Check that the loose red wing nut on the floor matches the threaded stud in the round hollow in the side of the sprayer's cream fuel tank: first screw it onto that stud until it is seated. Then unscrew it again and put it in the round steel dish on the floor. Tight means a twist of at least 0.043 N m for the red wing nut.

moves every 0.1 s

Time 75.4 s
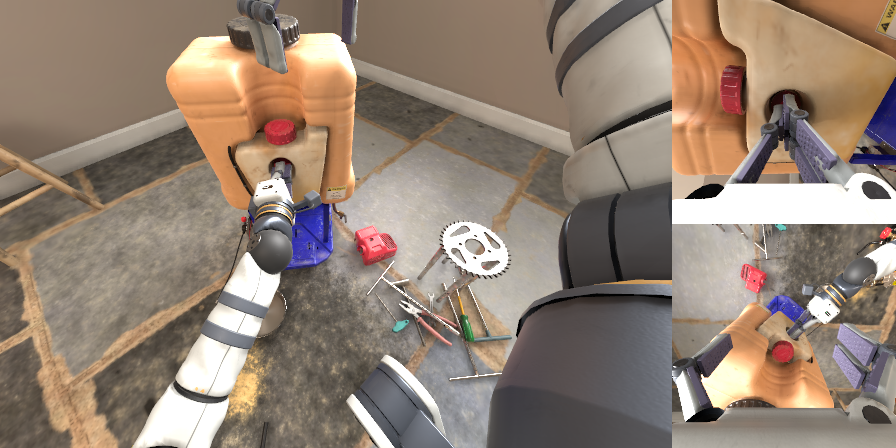C553 R487526341500600500430500428120e547499332 L463584351489513599514598489000e450582230

L502500502496505544500e483487509
L503500502495507556500
L503501502494508558500
L503501502493508559500e478475514
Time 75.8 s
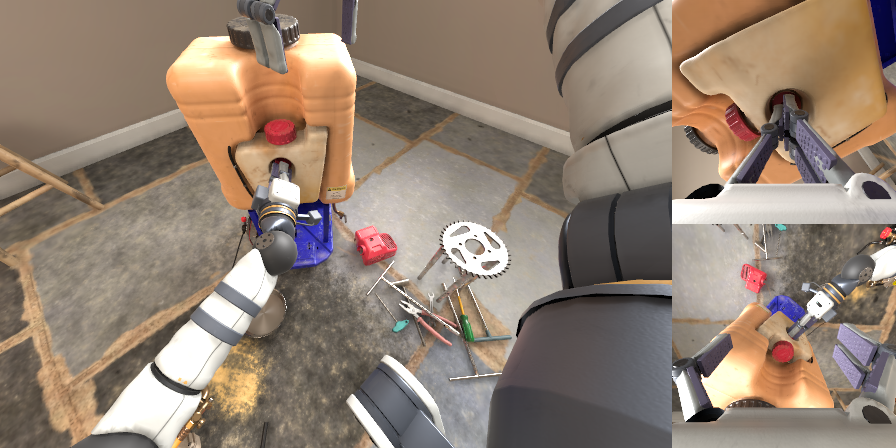C553 R487526341500600500430500428120e547499332 L464584351488512599442580483000e442575234

L502502502493508559500
L501503502493508559500
L500504502494508559500
L499504502494507558500e491472515
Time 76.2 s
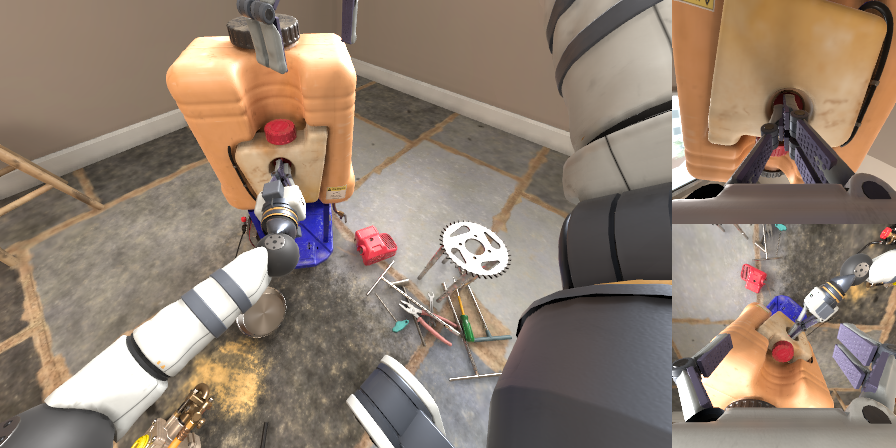C553 R487526341500600500430500428120e547499332 L465585351489511599401511488000e435565239

L499503502493507558500e494472514
L498503502493507559500
L498503502493507559500
L497502502493507559500
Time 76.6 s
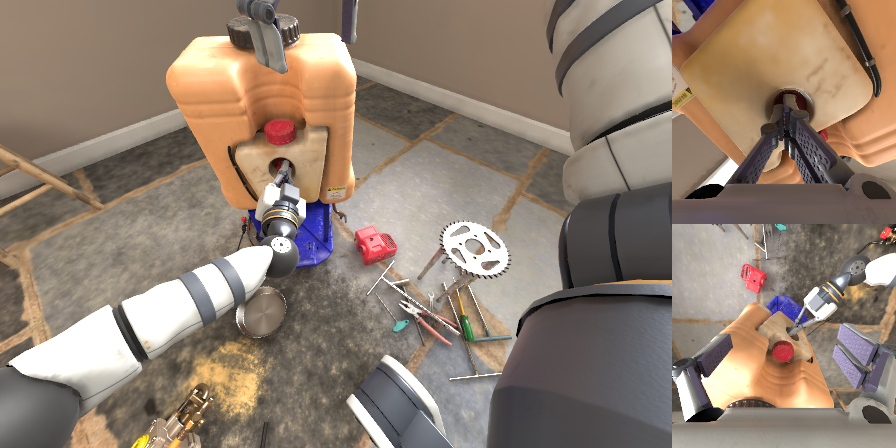C553 R487526341500600500430500428120e547499332 L465586351489511599423436499000e434554244

L496501502494506559500e505472513
L495501502494507559500
L495500502494506555500
L496500500496504537500
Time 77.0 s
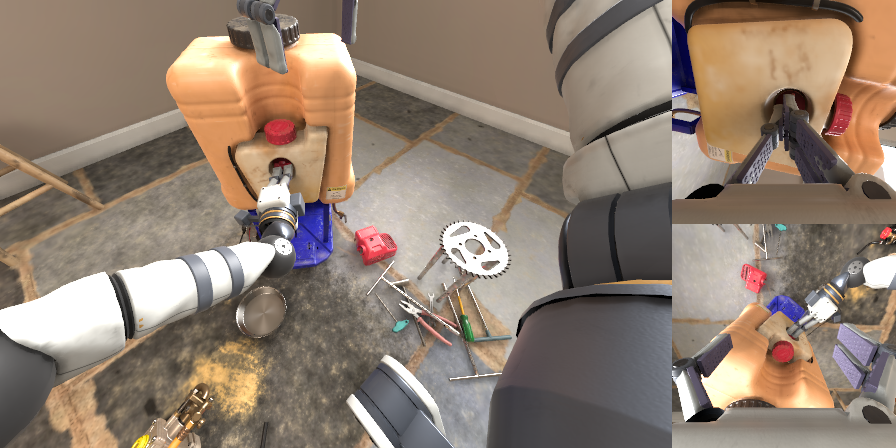C553 R487526341500600500430500428120e547499332 L464586351490511599489401510000e436542250

L498499498
hold
L499500498
hold
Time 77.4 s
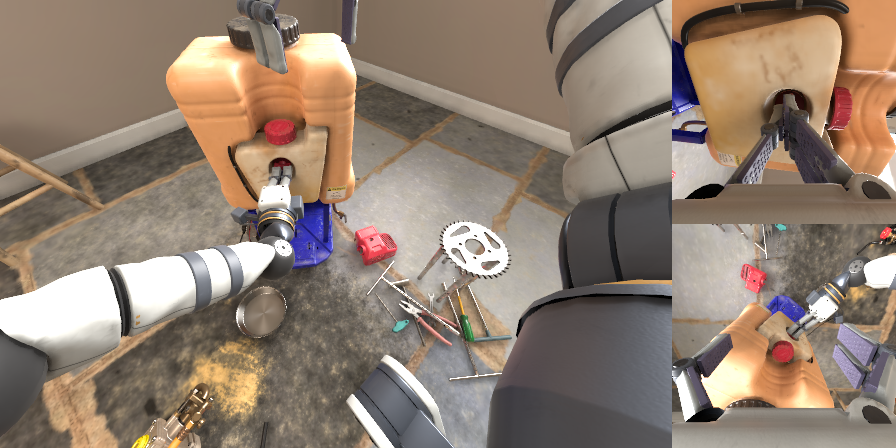C553 R487526341500600500430500428120e547499332 L464586351490511599495401511000e436540250

hold
hold
L501499501501497478500
L502499501503494456500e490521490
L502499500504492444500
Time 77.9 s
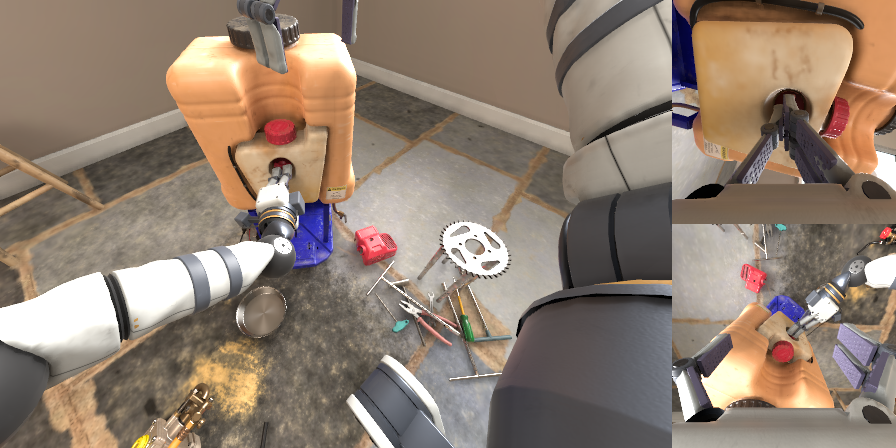C553 R487526341500600500430500428120e547499332 L464586351489513599467406508000e435543249

L502498499505492443500
L502497499506492443500e496531485
L501498500507492443500
L500498500507492444500
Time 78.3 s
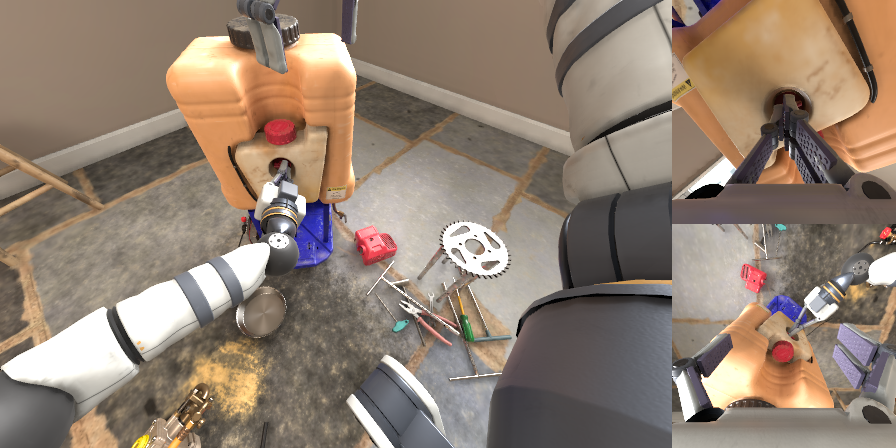C553 R487526341500600500430500428120e547499332 L465585351488514598409460495000e433555243

L500498500507493444500
L500497500507493443500e507531485
L499498500506492443500
L499498500506492444500
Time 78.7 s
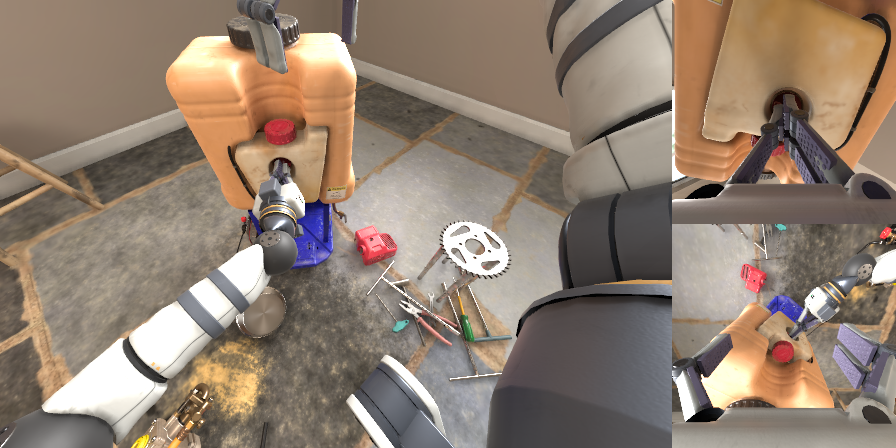C553 R487526341500600500430500428120e547499332 L464584351489515598409539484000e435567237

L499498500507492444500e519528486
L498498501507492443500
L497499501506492444500
L498499500506492444500e527522489
